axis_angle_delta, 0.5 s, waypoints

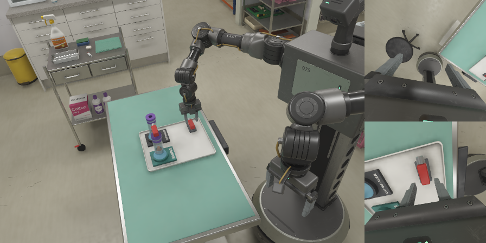R 358 -538 77, 0 0 -100, -93 36 0, 46. L 590 227 437, 0 0 -100, 0 -100 0, 110. Base. Camera 1049 476 1154, -40 -64 -66, -80 59 -9

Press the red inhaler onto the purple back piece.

right position: 0.0 -0.1 -1.2; rotation: -0.01 0.30 0.95 0.6
left position: 0.0 0.0 0.0
base: 0.0 0.0 0.0
